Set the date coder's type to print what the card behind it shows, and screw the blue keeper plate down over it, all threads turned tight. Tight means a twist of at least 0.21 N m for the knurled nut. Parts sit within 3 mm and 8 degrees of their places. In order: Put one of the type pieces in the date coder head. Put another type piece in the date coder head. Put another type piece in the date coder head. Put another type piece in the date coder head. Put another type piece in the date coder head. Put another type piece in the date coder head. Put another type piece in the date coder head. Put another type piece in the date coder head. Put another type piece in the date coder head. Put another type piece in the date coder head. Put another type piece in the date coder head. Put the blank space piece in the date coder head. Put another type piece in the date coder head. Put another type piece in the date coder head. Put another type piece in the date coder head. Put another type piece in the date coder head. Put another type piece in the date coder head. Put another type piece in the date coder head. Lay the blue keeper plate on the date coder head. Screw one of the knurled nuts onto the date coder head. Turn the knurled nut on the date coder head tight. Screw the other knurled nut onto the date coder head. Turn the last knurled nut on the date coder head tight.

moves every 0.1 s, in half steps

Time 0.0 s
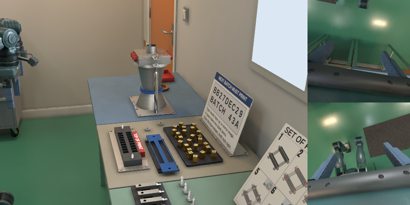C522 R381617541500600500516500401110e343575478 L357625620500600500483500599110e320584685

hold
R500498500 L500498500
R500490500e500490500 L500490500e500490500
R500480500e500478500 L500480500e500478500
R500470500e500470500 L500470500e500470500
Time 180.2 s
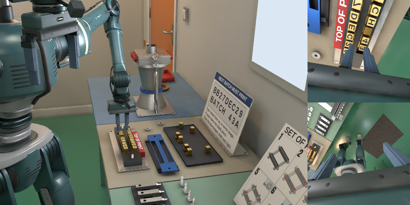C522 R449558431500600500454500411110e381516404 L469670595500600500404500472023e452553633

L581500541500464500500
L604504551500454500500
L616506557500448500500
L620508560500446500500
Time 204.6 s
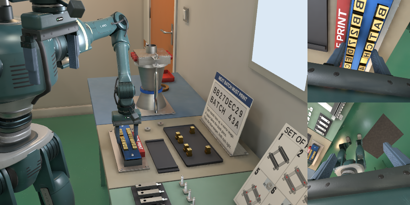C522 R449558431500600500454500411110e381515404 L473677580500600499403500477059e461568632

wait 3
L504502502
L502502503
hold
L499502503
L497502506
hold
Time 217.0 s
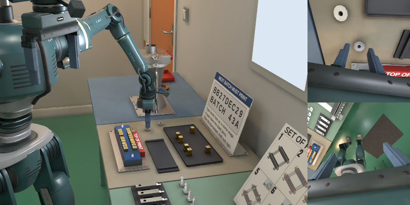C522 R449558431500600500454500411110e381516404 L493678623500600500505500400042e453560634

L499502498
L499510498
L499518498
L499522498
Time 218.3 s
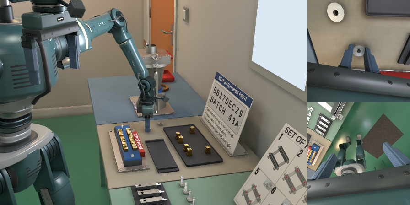C522 R449558431500600500454500411110e381516404 L493685623500600501505501400025e457564633

L500484500
L500466500
L497444499500498500500
L495430499500490500500
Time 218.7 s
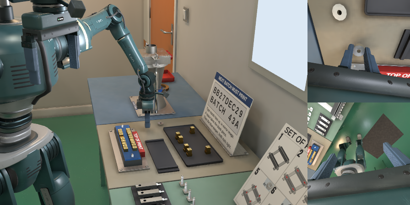C522 R449558431500600500454500411110e381516404 L493677623501600501506501400025e453559635

L487444494500472500500e458464508
L480466489498452501500e471480505
L469486486498426501500e480484502
L459496482500406500500e482484501
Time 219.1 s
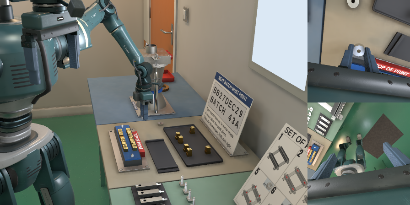C522 R449558431500600500454500411110e381515404 L489669621500600500533500406025e446553636

L454502480500398500500e487488501
L454500480500392500500e480488502
L453500479500390500500e480492502
L453500479500390500500e479494503
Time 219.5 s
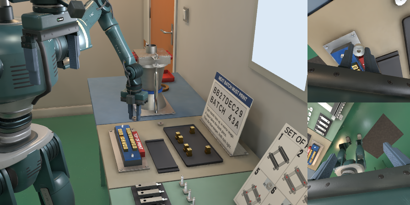C522 R449558431500600500454500411110e381516404 L478669616500600501595500468025e442551636

L454500480500392500500e471498505
L456502479500396500500
L462504483500412500500
L471506487500432500500
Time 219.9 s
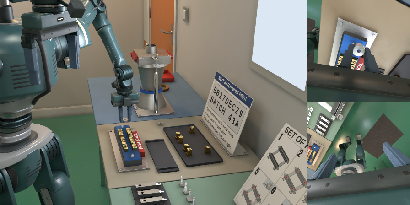C522 R449558431500600500454500411110e381516404 L468669612500600501591500541025e436551637

L483510491500458500500e481514507
L491512496500478500500e481522507
L497508499e489514504
L500502500500498500500
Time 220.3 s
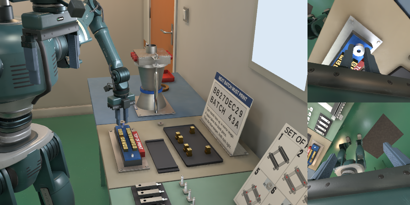C522 R449558431500600500454500411110e381515404 L466671611500600501581500559025e432554638

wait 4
L498500501
hold
hold
hold
L500502500
L500506500
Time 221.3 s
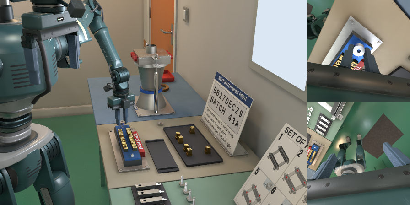C522 R449558431500600500454500411110e381515403 L466671611500600501580500560025e432555638

L502508499
L502506499e497510502
L502506499e490510503
L502508499
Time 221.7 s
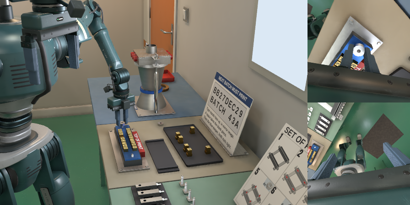C522 R449558431500600500454500411110e381515404 L466672611500600501580499560025e432556639

L500500500
hold
hold
hold
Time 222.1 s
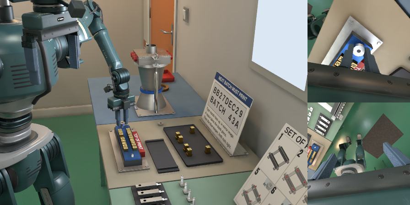C522 R449558431500600500454500411110e381515404 L466672611500600501580500559025e431556639

hold
L500500500
hold
L500502500
hold
L500502500
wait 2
L500502500
L500502500
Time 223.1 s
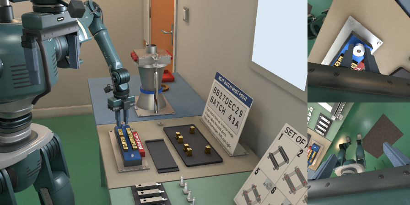C522 R449558431500600500454500411110e381515404 L466672611500600501580500559025e432556639

L498502501
L498502501
L500502500
L498504501
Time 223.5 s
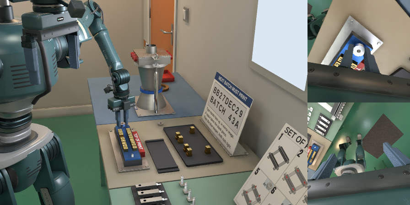C522 R449558431500600500454500411110e381515404 L466673611500600501580500559025e432557639

hold
L500502500
hold
L500504500
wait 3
L500502500497500499500
